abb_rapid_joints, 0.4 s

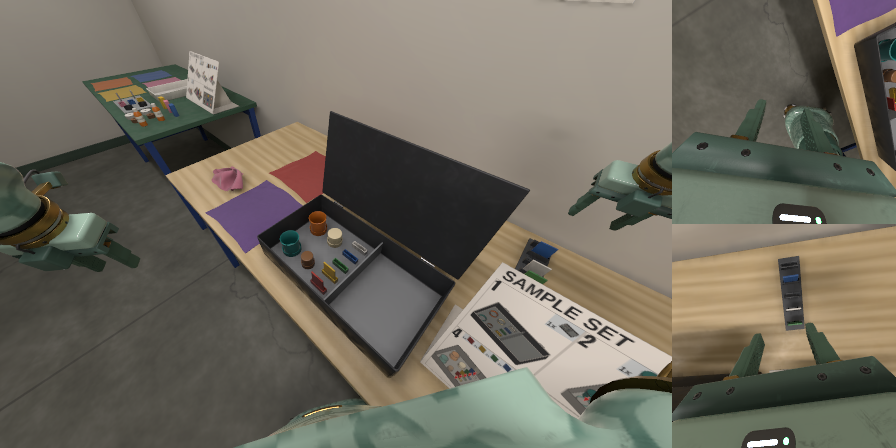R joints 132 106 -114 109 -148 114 13, 332 -609 280, 19 -24 -95, -76 -65 1, 59. L joints 111 71 -107 119 -121 94 15, 430 335 261, 17 -2 -99, -8 -100 0, 50. Torso joints 378. Base. Head -12 48. Camera 129 -17 613, 65 -14 -74, -21 -98 0
T_ROB_R: MoveAbsJ [132.3,106.3,-114.3,108.6,-147.9,114.3,13.1], vmax, fine, tool0;
T_ROB_R: g_MoveTo 58.5;
T_ROB_L: MoveAbsJ [110.9,71.2,-106.7,118.8,-121.3,94.2,14.8], vmax, fine, tool0;
T_ROB_L: g_MoveTo 49.6;
Set_torso [378.1];
Set_base [0.0,0.0,0.0];
Set_head [-11.9,48.0];

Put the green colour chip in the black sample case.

T_ROB_R: MoveAbsJ [121.4,108.6,-119.1,109.1,-143.3,95.7,30.3], vmax, fine, tool0;
T_ROB_L: MoveAbsJ [110.8,71.1,-106.8,118.7,-121.3,94.1,14.8], vmax, fine, tool0;
